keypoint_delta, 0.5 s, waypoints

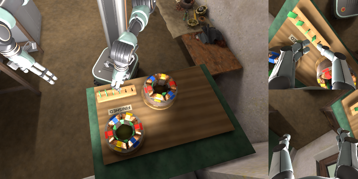R -431 536 347, 0 100 0, 94 0 -34, 126, tips 0 -75 146, 12 74 147, -12 74 147. L -74 626 346, -12 99 -2, 52 8 85, 19, tips 0 19 145, 12 -17 146, -12 -17 147. Base. Camera 756, 0 89 45, 100 0 0

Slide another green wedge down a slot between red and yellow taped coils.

R500500500 L497515500503501503499500495t500501500i500500500m500501500 B500501500
